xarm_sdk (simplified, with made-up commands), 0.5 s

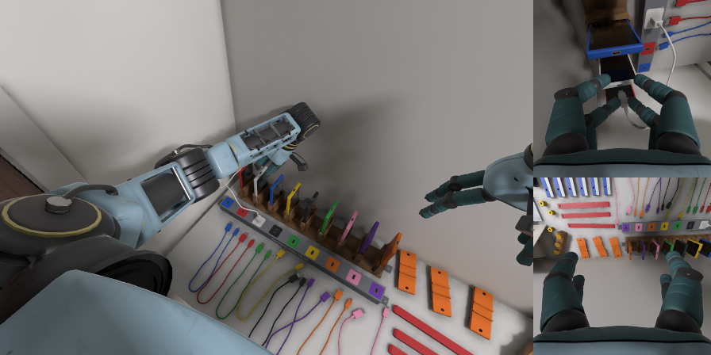R 453 -110 427, 0 0 -100, 0 100 0, 112, tips 19 -66 131, 19 66 131, -19 66 131, -19 -66 131. L 537 339 180, -16 38 -91, -98 3 18, 29, tips 19 23 131, 19 -23 131, -19 -9 129, -19 15 131. Base. Camera 118 44 772, 52 36 -78, 57 -82 0
right.set_servo_cartesian([453.1, -109.9, 426.8, -179.9, -0.1, 180.0])
right.set_gripper_position(850)
right.move_thumb(18.6, -65.9, 131.2)
right.move_index(18.6, 65.7, 131.2)
right.move_middle(-18.6, 65.7, 131.2)
right.move_ring(-18.6, -65.7, 131.2)
left.set_servo_cartesian([536.7, 339.3, 180.3, 168.8, 21.8, -96.0])
left.set_gripper_position(221)
left.move_thumb(18.6, 22.6, 131.3)
left.move_index(18.6, -22.7, 130.8)
left.move_middle(-18.6, -8.8, 128.7)
left.move_ring(-18.6, 15.3, 130.6)
base.move(0.0, 0.0, 0.0)

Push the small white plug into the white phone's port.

right.set_servo_cartesian([453.2, -109.7, 426.9, -179.9, 0.0, 180.0])
left.set_servo_cartesian([535.3, 339.4, 179.7, 168.8, 21.8, -95.9])
left.move_thumb(18.6, 22.2, 131.2)
left.move_middle(-18.6, 2.4, 123.3)
left.move_ring(-18.6, 3.3, 125.8)
